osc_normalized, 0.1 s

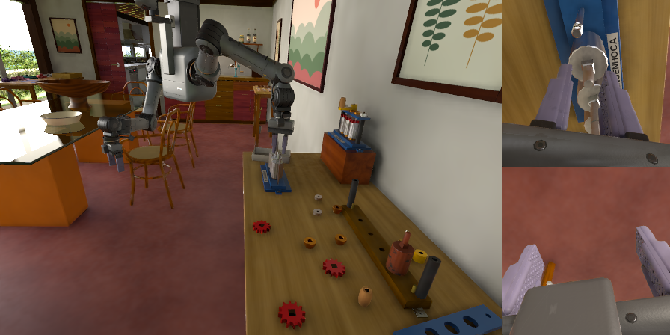R 461 42 783, 0 0 -100, 0 -100 0, 94. L 61 722 958, 0 0 -100, 41 -91 0, 29. Base. Camera 867 1305 1303, -68 -62 -40, -68 73 4

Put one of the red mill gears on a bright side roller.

[0.000, 0.000, 0.000, 0.000, 0.000, 0.000, -1.00, 0.029, 0.072, 0.053, 0.001, 0.000, 0.012, -0.33, 0.000, 0.000, 0.000]
